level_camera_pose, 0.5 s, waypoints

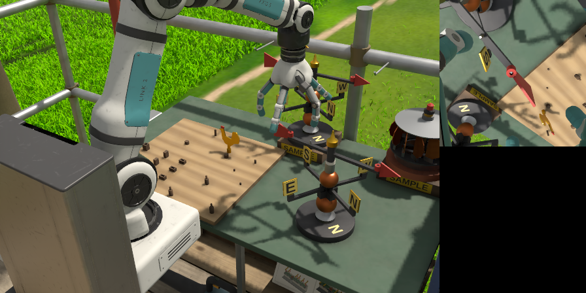R 153 600 1079, -1 100 0, -70 0 71, 129, tips 0 -73 147, 113 -37 129, 43 59 147, -43 59 147, -113 -37 129. Base. Camera 901, -3 54 84, 100 5 0
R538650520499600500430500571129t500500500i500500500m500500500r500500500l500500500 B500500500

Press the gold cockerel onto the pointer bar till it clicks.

R533646528500600500444500583094t500513500m487483500r513483500 B500501500
